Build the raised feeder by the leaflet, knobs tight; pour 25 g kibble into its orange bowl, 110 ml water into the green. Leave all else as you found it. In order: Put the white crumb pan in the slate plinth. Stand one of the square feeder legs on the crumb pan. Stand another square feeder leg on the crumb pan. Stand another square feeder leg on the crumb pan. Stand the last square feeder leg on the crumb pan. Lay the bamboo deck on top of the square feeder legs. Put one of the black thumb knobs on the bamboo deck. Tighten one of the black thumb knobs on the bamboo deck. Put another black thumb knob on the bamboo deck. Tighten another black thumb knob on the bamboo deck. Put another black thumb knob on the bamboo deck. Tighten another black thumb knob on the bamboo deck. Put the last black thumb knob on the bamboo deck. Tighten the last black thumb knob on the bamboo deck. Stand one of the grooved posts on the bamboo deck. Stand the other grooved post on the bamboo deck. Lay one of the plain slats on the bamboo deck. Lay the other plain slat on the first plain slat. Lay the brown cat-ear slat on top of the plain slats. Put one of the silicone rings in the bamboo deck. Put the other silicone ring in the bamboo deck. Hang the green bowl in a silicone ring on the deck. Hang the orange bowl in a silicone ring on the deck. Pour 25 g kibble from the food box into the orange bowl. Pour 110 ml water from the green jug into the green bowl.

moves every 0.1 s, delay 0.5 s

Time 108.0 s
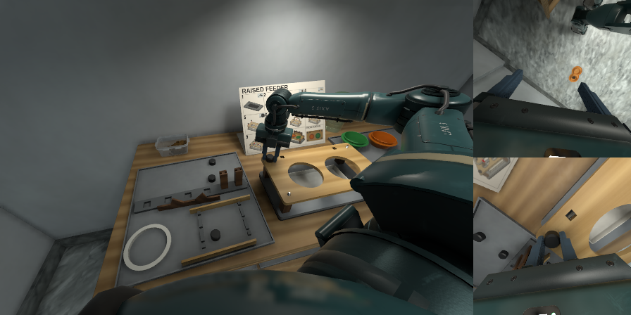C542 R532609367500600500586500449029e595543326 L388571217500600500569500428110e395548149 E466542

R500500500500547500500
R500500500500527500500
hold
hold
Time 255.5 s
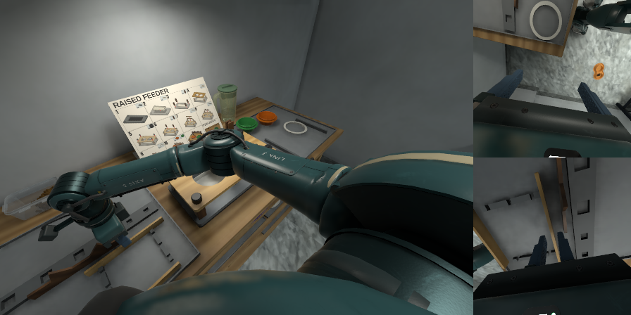C542 R425627301500600500428500569022e497564321 L387570217500600500569500428110e396546149 E466542

hold
R500500500
hold
hold
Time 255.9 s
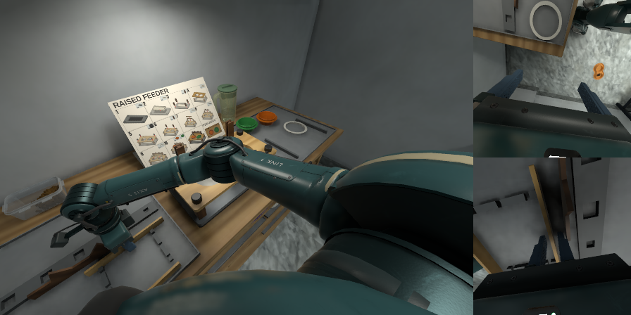C542 R425632301500600500428500569022e497566320 L387570217500600500569500428110e396546149 E466542

hold
hold
hold
R500485500
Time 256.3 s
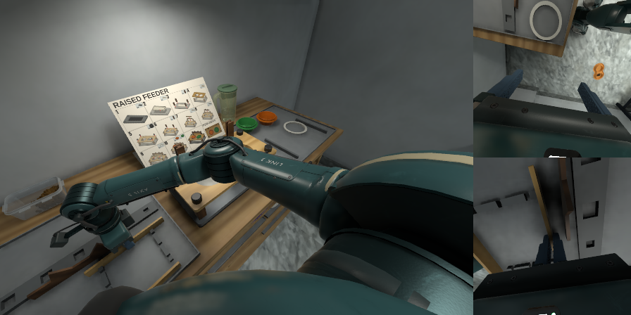C542 R425632301500600500428500569005e497566320 L387570217500600500569500428110e396546149 E466542

R500468500
R500453502
R502449505
R508449513
R514456523
R521465534
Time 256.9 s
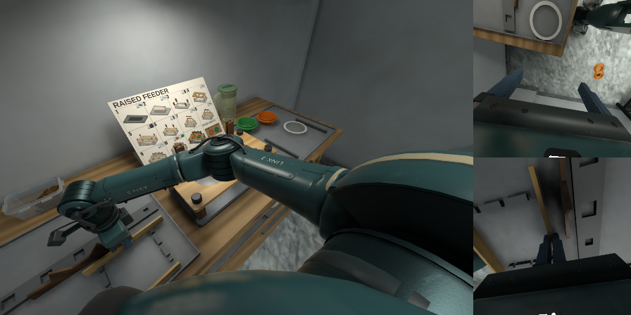C542 R425626301500600500428500569005e497563321 L387570217500600500569500428110e396546149 E466542

R525474540499501499500
R527479544e530494519
R528482545
R529483545
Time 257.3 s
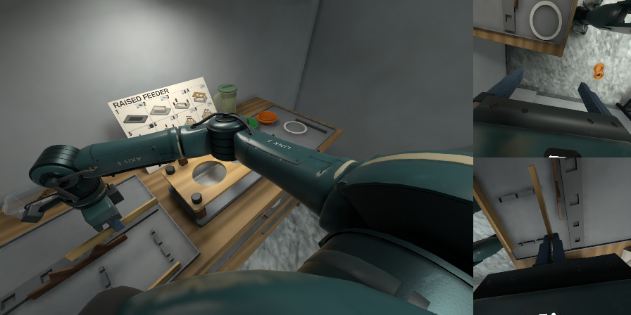C542 R428605307500600500428500569005e501552327 L387570217500600500569500428110e396546149 E466542

R527482544500501500500
R527482544
R528482545
R528483545500501499500
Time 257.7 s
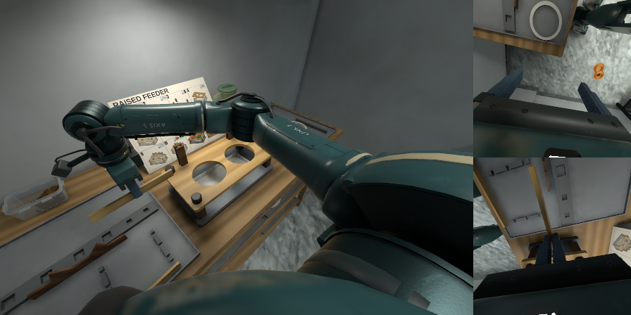C542 R440595325500600499428501570005e514548335 L387570217500600500569500428110e396546149 E466542

R528482545
R527482544
R527482544501501500500
R528482545
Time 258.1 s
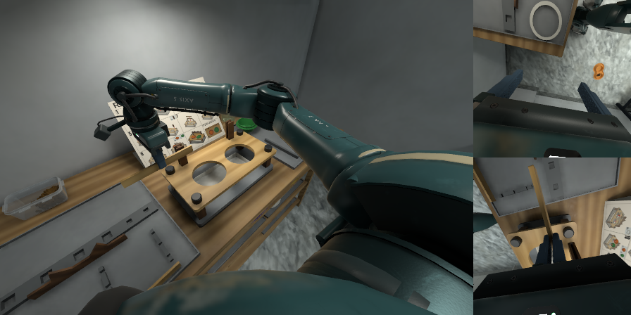C542 R451587344500600499429500570005e526544340 L387570217500600500569500428110e396546149 E466542

R527484543
R525491539
R520502532
R512515519
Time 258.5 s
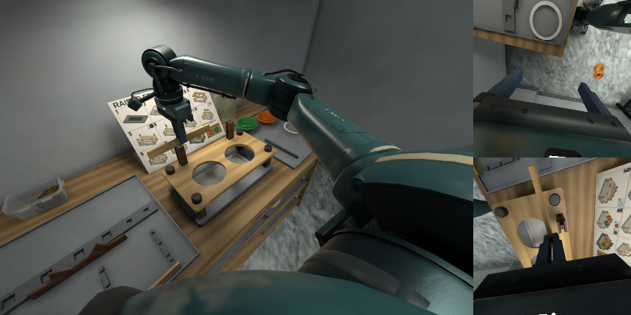C542 R463580363500600499430501571005e534540342 L387570217500600500569500428110e396546149 E466542

R504522507
R500516501
R500506500500501500500
R500501499
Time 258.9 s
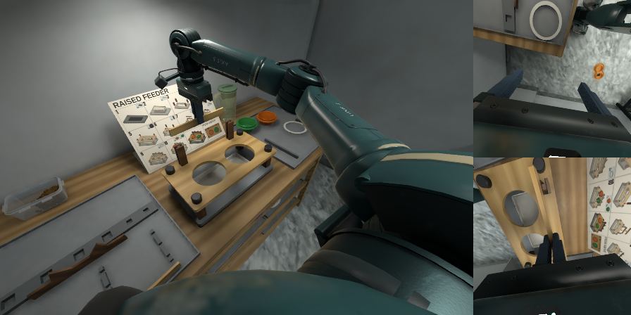C542 R474576379500600499430501571005e537537342 L387570217500600500569500428110e396546149 E466542

hold
hold
R500502500
R500504500
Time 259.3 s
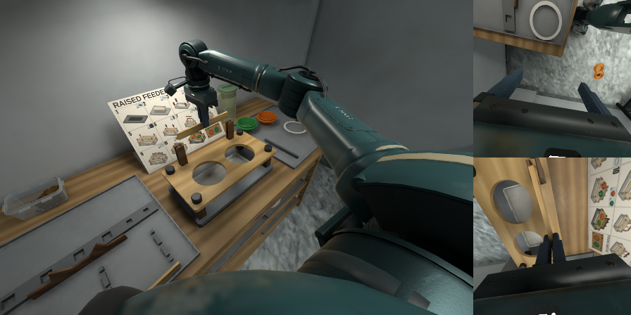C542 R475582381500600500430500572005e538540343 L387570217500600500569500428110e396546149 E466542

R500506499
R500506499
R501506499
R501505500
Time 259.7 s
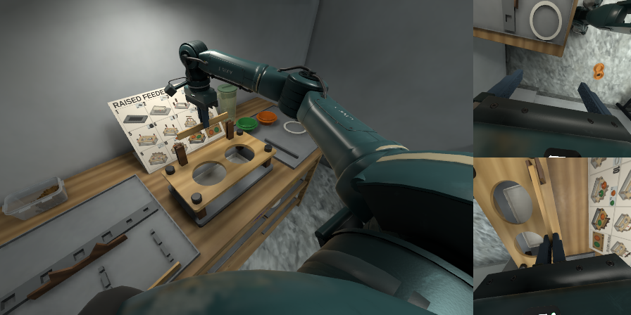C542 R475583381500600500431500572005e538540343 L387570217500600500569500428110e396546149 E466542

R501505500
R500505500
R500505500
R500506500
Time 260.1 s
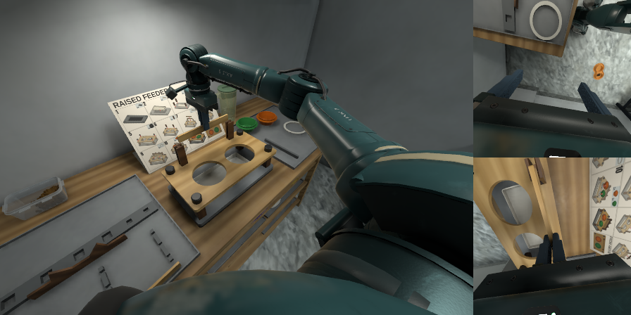C542 R475585381500600500431500572005e539542343 L387570217500600500569500428110e396546149 E466542

R500506500
R500506500
R500505500
R500505500
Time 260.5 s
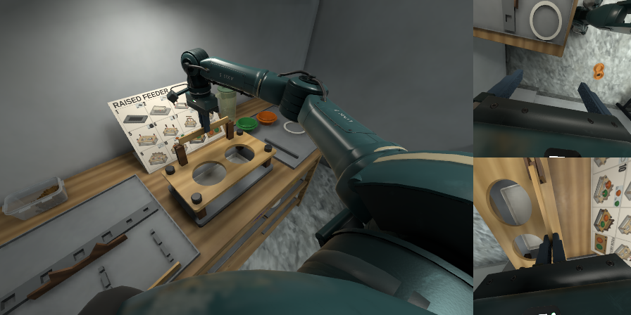C542 R475587381500600500431500572005e539543343 L387570217500600500569500428110e396546149 E466542

R500505500
R500506500
R500506500
R500505500
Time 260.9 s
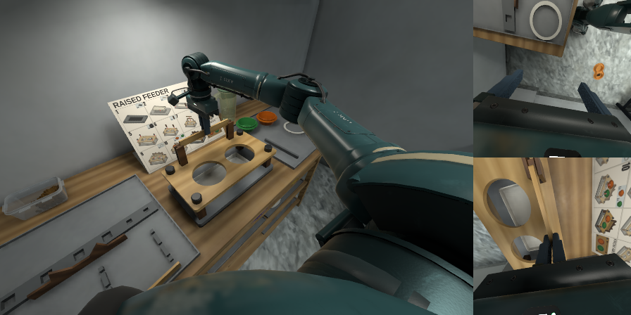C542 R475590381500600500431500572005e539544343 L387570217500600500569500428110e396546149 E466542

R500505500
R500506500
R500506500
R500505500
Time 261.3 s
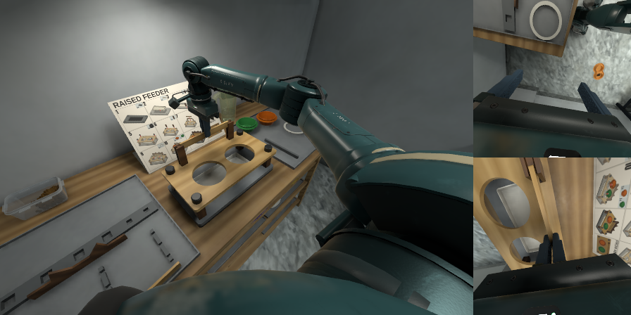C542 R475592381500600500431500572005e539545343 L387570217500600500569500428110e396546149 E466542

R500505500
R500505500
R500506500
R500506500
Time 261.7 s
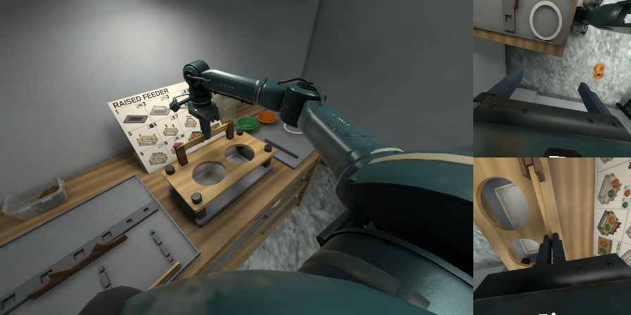C542 R475595381500600500431500572005e539546343 L387570217500600500569500428110e396546149 E466542

R500506500
R500505500
R501505500
R501506500
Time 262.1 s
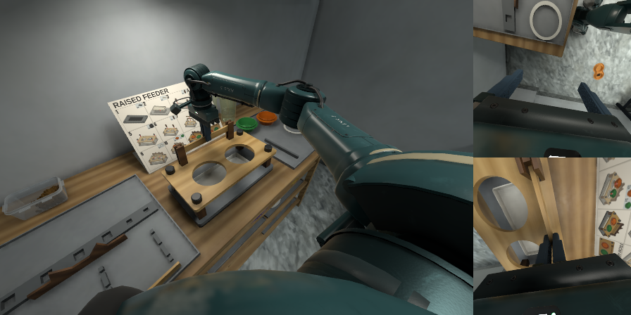C542 R475597381500600500431500572005e540547343 L387570217500600500569500428110e396546149 E466542

R500506500
R500505500
R500505500
R500506500
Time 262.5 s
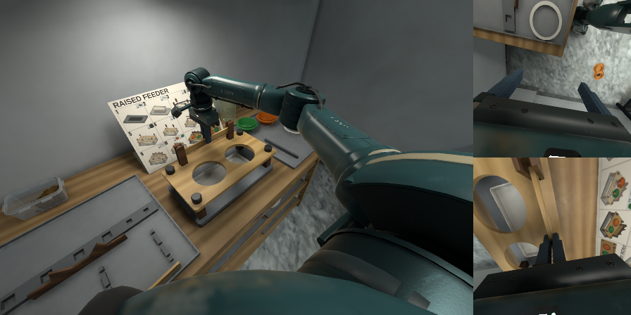C542 R475599381500600500431500572005e540548343 L387570217500600500569500428110e396546149 E466542

R500506500
R500506499
R500505500
R500505500
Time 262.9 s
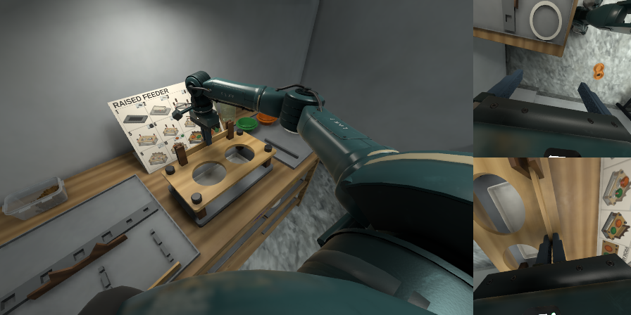C542 R475602381500600500431500572005e540549343 L387570217500600500569500428110e396546149 E466542

R500505500
R500506500
R500505500
R500505500
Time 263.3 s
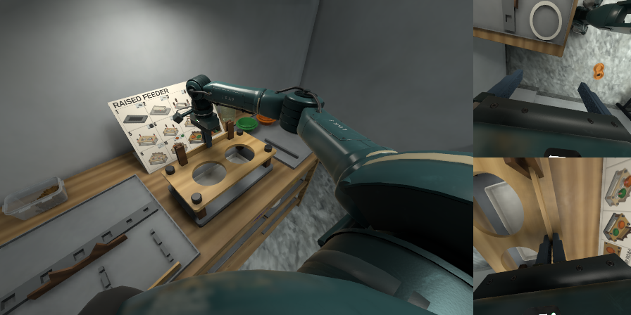C542 R475604381500600500431500572005e540550342 L387570217500600500569500428110e396546149 E466542

hold
R500500500
hold
hold
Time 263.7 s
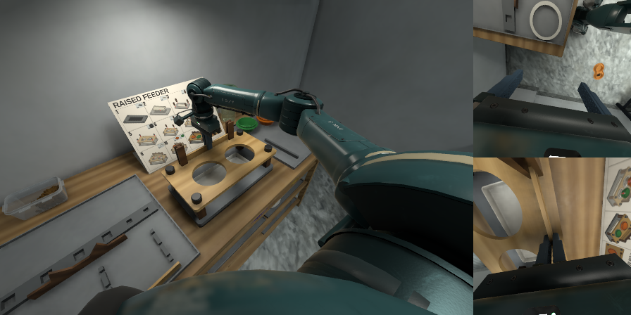C542 R475606381500600500431500572005e540551342 L387570217500600500569500428110e395546149 E466542

hold
hold
hold
E507500
E529500
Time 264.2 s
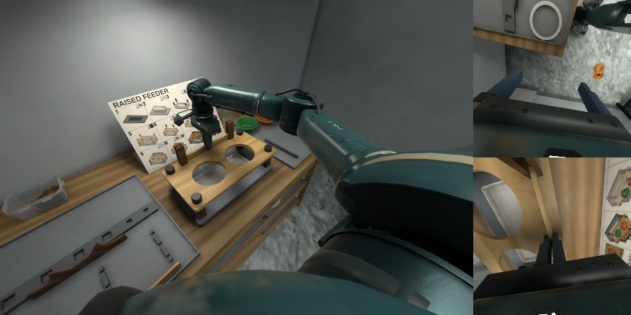C542 R475606381500600500431500572005e540551342 L387570217500600500569500428110e396546149 E466542

E559500
E583500
E587500
E567500
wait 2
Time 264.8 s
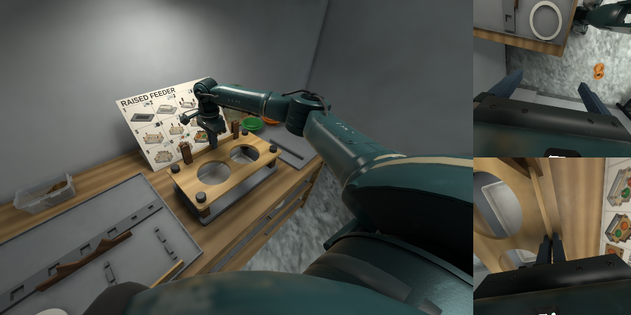C542 R490606383500600500438500578005e550551338 L386570228500600500562500421110e388546160 E472542

hold
hold
hold
hold
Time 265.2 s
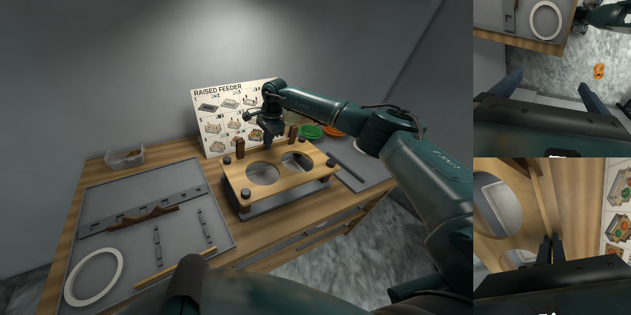C542 R537606379500600500465500594005e581551318 L391570263500600500535500406110e372546198 E489542

R500500500500500500515
hold
hold
hold
hold
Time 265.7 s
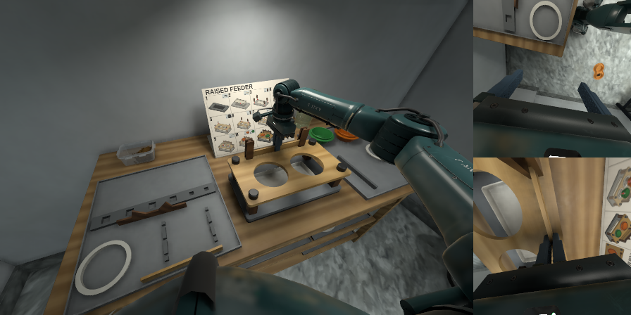C542 R540606378500600500467500594005e583551317 L392570265500600500533500406110e372546200 E490542

R499491500
R499477499
R491473489
R479483474500499500503
R470494463
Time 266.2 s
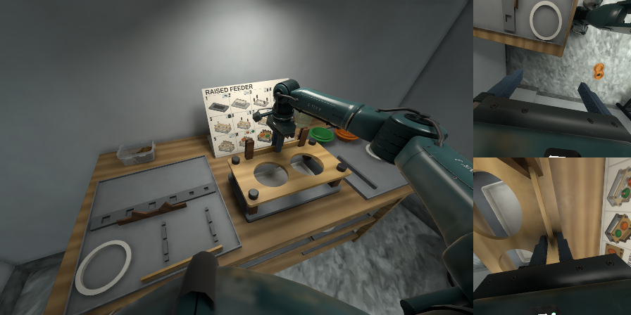C542 R540606378500600500467500594020e583551317 L392570265500600500533500406110e372546200 E490542

R467500458
R465503456
R464504456500499501500
R464505455
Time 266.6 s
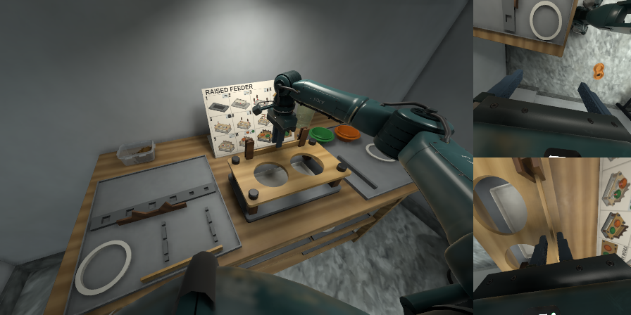C542 R537598375500600500466500594020e585548317 L392570265500600500533500406110e372546200 E490542

R465504456
R465504457
R464504456499499500500
R465504456
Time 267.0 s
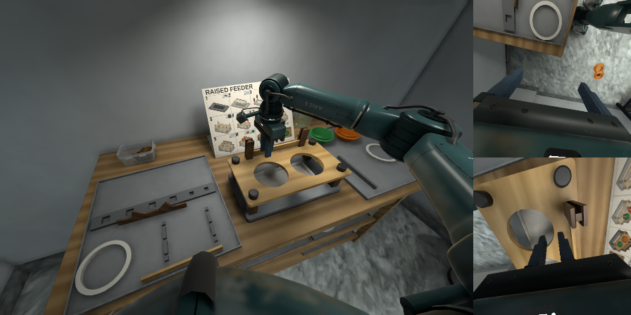C542 R523598358500600500466500594023e585550316 L392570265500600500533500406110e372546200 E490542

R465504456
R464504456500499500500
R464504456
R465503456
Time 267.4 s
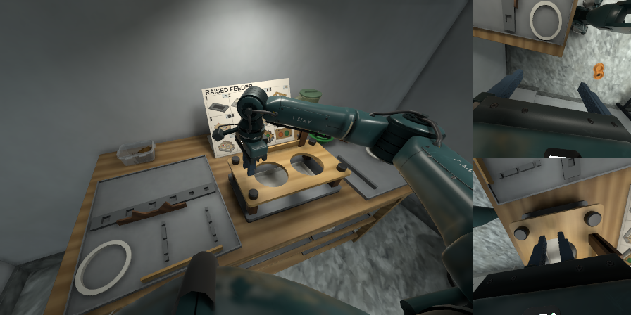C542 R508600339500600501465499594023e579552318 L392570265500600500533500406110e372546200 E490542

R466503457
R465504456500499500500
R465504456
R467508460
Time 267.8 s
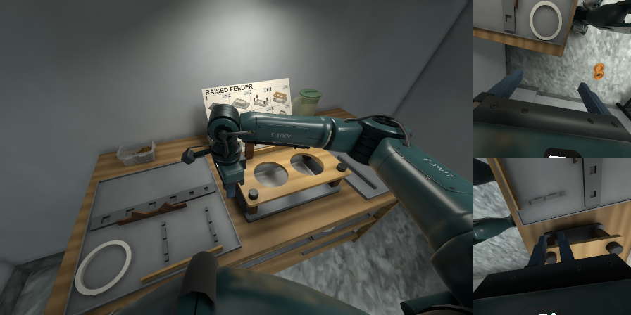C542 R493601320500600500464500593023e565554320 L392570265500600500533500406110e372546200 E490542

R471515465500499501500
R481521476
R492526489
R499521498
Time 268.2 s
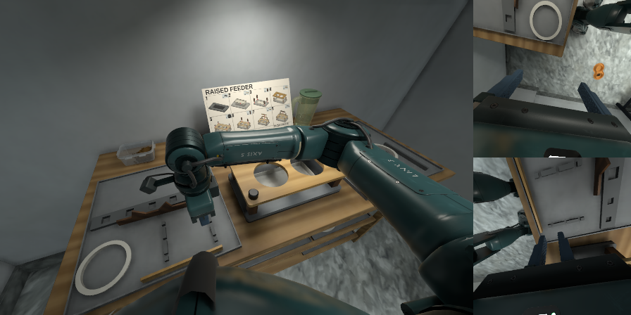C542 R478603301500600501463500593023e548556320 L392570265500600500533500406110e372546200 E490542

hold
R500502500
hold
hold
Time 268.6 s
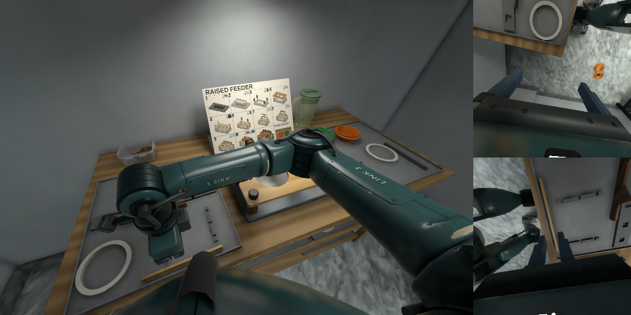C542 R467610288500600501462499593023e537561316 L392570265500600500533500406110e372546200 E490542

R500507501
R501519502499501500500
R502527502
R501529501
R500526500
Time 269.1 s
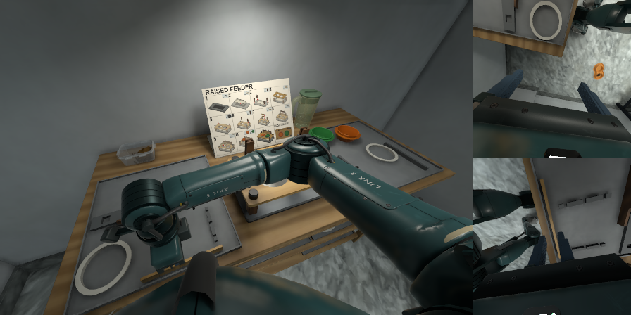C542 R467614288500600500462499593023e537562316 L392570265500600500533500406110e372546200 E490542

R500523499
R500515500
R500507500
hold
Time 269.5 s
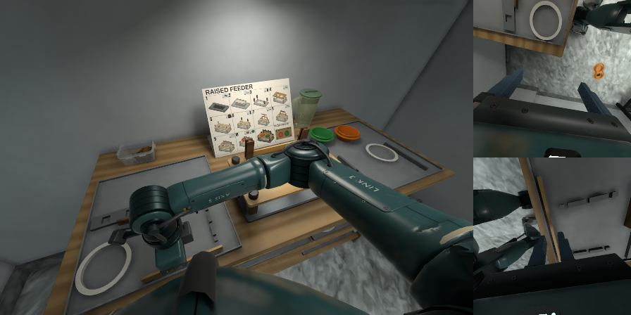C542 R468622289500600500463500593023e539567315 L392570265500600500533500406110e372546200 E490542

R500500500500500500477
hold
hold
hold
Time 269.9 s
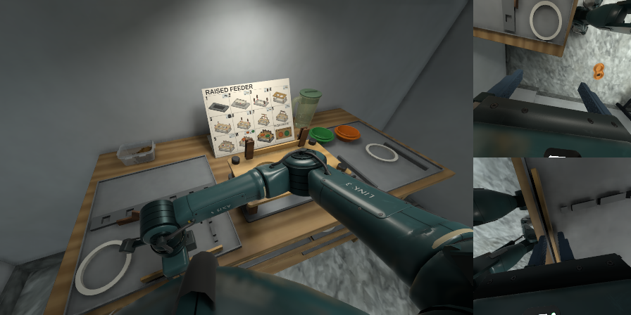C542 R468631289500600500463500593023e539570314 L392570265500600500533500406110e372546200 E490542

hold
hold
hold
hold
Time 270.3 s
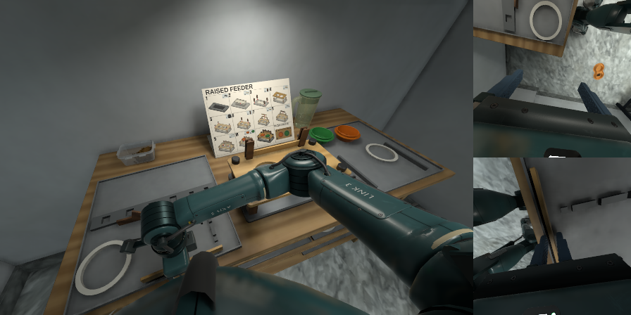C542 R468631289500600500463500593009e539570314 L392570265500600500533500406110e372546200 E490542

R500484500
R500467500
R501454502
R503449504
R510451513500500499500
R518458523
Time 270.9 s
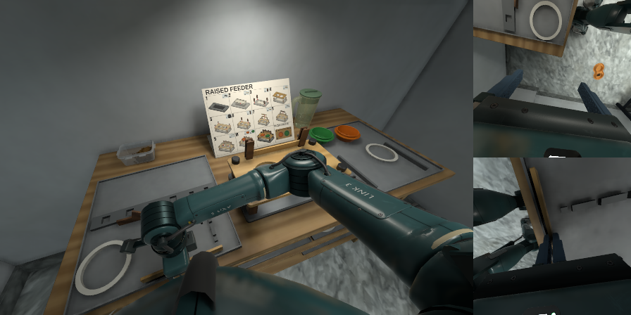C542 R468630289500600499463500593005e539569314 L392570265500600500533500406110e372546200 E490542

R526470533
R532480540500501500500
R534486543
R535488543
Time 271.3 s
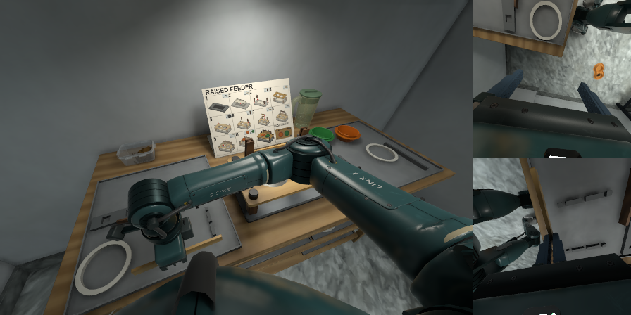C542 R469610290499600500463500593005e540559318 L392570265500600500533500406110e372546200 E490542

R534488543500501499500
R534487543
R534488543
R534489542
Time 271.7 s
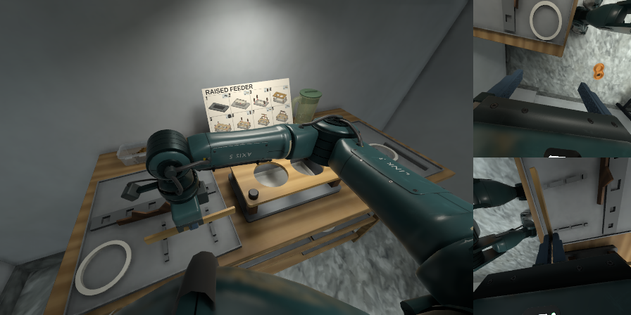C542 R481598305500600500463500593005e556552321 L392570265500600500533500406110e372546200 E490542

R535487543500501500500
R535487543
R534488543
R534488543
